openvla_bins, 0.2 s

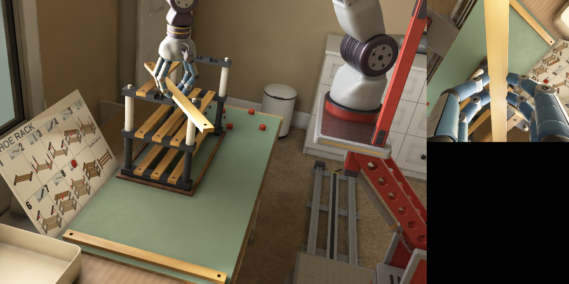R -104 -142 1202, -10 87 49, -90 13 -42, 24, tips 19 -19 146, 18 21 146, -18 21 146, -18 -19 146. Base. Camera 855, 11 -87 -49

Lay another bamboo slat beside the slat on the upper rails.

131 109 159 126 150 140 19 128 128 128 128 128 128 128 128 128 128 128 128 128 128 128
